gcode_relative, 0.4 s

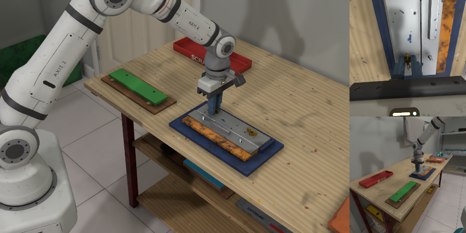R 630 89 810, 0 0 -100, -92 -39 0, 13. Base. Camera 139 -825 1586, 29 73 -62, 93 -37 1

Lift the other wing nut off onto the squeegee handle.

G91 G1 X0.6 Y-0.2 Z0.0 A0.0 B0.0 C0.0 S23.7
